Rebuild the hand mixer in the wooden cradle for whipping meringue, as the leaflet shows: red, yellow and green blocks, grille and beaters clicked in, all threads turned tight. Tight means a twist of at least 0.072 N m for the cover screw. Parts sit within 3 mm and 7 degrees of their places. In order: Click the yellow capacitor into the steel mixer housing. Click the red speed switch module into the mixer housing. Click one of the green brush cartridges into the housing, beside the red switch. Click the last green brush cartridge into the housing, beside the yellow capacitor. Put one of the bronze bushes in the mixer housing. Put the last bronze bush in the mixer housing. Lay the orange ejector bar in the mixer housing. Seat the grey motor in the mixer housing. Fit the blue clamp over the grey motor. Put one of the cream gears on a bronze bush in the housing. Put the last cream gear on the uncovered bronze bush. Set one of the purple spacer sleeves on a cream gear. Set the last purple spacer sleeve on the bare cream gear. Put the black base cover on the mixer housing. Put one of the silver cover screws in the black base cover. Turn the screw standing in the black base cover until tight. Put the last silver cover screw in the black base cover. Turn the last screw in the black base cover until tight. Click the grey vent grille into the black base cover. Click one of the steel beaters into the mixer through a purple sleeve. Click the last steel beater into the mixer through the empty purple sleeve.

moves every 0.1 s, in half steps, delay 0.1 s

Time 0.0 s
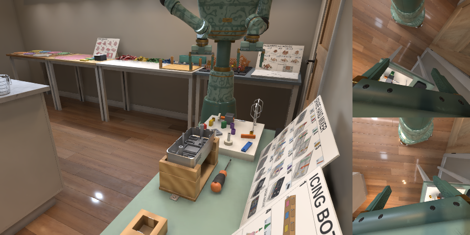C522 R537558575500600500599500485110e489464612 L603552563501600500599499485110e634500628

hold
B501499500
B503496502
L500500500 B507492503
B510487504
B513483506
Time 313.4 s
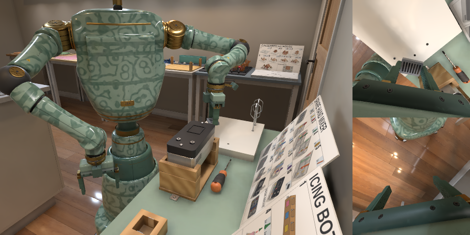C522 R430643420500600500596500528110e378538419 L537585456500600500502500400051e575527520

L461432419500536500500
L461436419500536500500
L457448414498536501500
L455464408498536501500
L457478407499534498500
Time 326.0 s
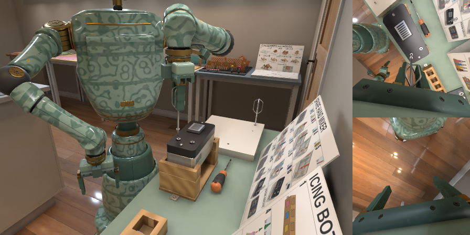C522 R430643420500600500596500528110e378538419 L504553401500600500532500405022e541514460

hold
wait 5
L501500502
L503504500
L503508500
L501510502499500498500
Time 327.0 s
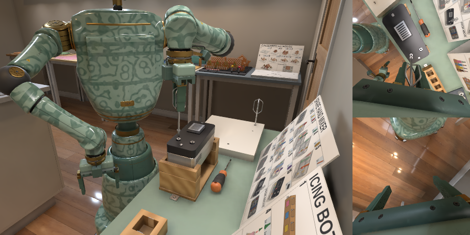C522 R430643420500600500596500528110e378538419 L504555401500600500532500405022e541515461

L498510501
L498510501
L500510500
L500508500
L501506502
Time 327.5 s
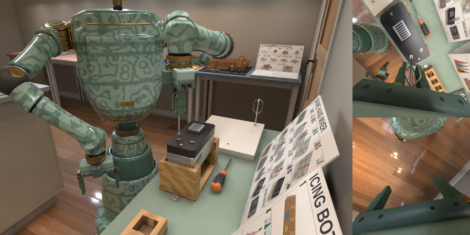C522 R430643420500600500596500528110e378538419 L504557401501600500532500405022e541516461

hold
L500504500
hold
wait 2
L501504502
L501508502
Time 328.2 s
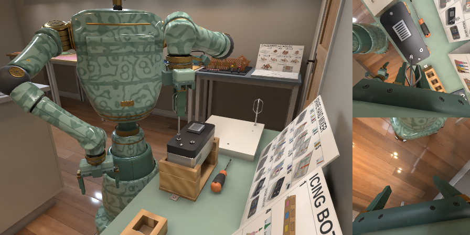C522 R430643421500600500596500528110e378538419 L504557401501600500532499405022e541517461

L500510500
L500514500
L500512500
L501512502
L501516502
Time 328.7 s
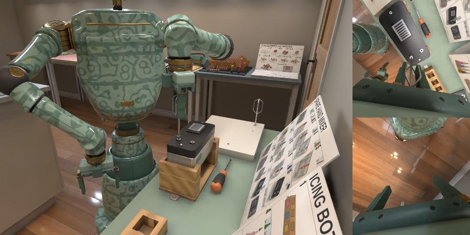C522 R430643421500600500596500528110e378538419 L504559401501600499532499405022e541518461

L500518500
L500518500
hold
L502508499
L501502502
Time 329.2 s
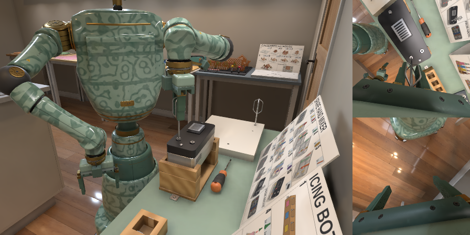C522 R430643421500600500596500528110e378538419 L504561401501600500532499405022e541519461

L501500502
L500498500
hold
hold
hold
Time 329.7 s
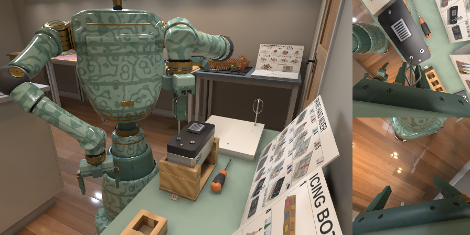C522 R430643420500600500596500528110e378538419 L504561401501600500532500405022e541519461

L501498502500500500518
hold
hold
hold
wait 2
L498476501
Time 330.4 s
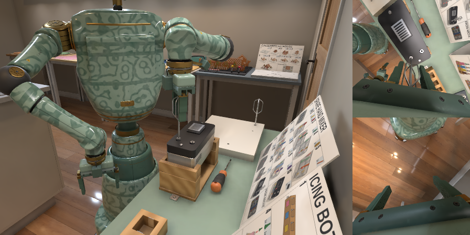C522 R430643420500600500596500528110e378538419 L504561401501600500532500405040e542519461

L498452501
L500442500
L500444500
L500444500
L504446505
